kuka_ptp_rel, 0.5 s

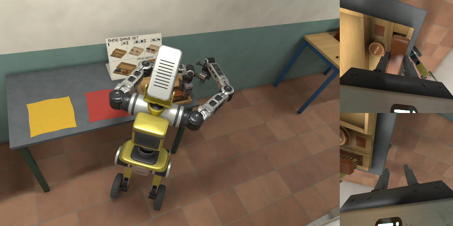R joints 97 35 -97 67 -84 90 -35, 560 -246 104, 0 0 -100, 92 -40 0, 40. L joints 93 -11 -90 65 94 -91 21, 427 -129 94, -1 0 -100, -81 -58 0, 39. Torso joints 310. Base. Camera -816 -78 1337, 64 0 -77, 20 -96 17

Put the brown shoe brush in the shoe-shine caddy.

R: PTP_REL {A1 0.06, A2 -0.01, A3 0.02, A4 -0.05, A5 0.03, A6 0.08, A7 -0.03}
L: PTP_REL {A1 -0.73, A2 -0.07, A3 -2.92, A4 -0.08, A5 0.54, A6 2.84, A7 -0.67}
L: GRIP(30.1)
